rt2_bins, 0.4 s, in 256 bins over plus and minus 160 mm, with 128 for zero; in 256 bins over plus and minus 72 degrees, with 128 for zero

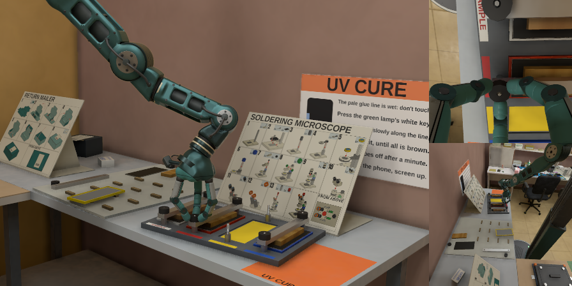R 398 -249 61, 0 0 -100, 100 -3 0, 21, tips 0 -20 151, 15 9 150, -17 10 151. Base. Camera -107 -1392 467, 43 89 -18, 90 -43 2

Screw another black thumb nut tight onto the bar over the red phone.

0 128 128 128 128 128 128 240 128 111 137 146 139 141 109 139 141 128 128 128
